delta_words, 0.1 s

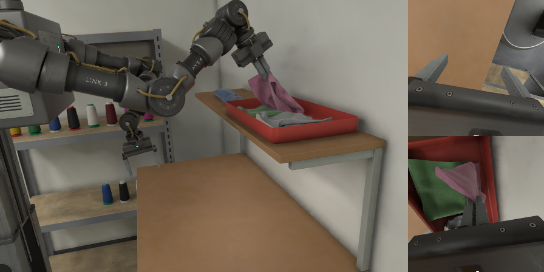R 190 105 914, 51 85 11, 83 -53 18, 3. L -276 464 1100, 13 99 3, -97 14 -22, 106. Base. Camera 592, -2 30 95, 100 7 0

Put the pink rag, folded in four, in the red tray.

R left 14 down 9 near 4 tipaway 1 open 2 L right 0 tipaway 0
